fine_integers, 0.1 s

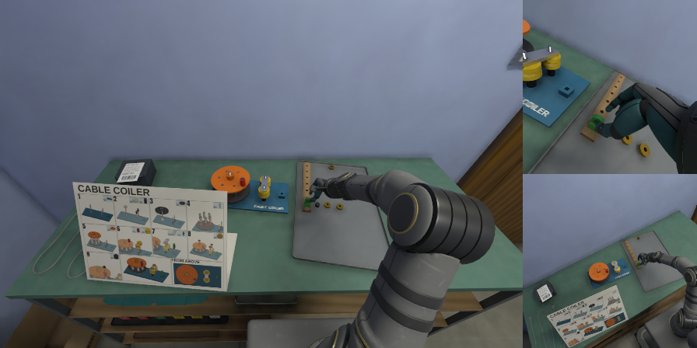R 552 -36 77, 6 33 -94, 98 -18 0, 15, tips 13 21 104, 13 59 105, 5 37 62. Base. Camera 23 157 675, 74 -1 -67, -2 -100 0
55237,-3618,7682,-22215,-18580,-3907,1467,1291,2067,10409,1263,5929,10529,541,3659,6204,0,0,0

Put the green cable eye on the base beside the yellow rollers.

55534,-3091,5155,-22229,-18574,-3920,1364,1291,1967,10409,1263,5829,10529,541,3659,6304,8,4,-1
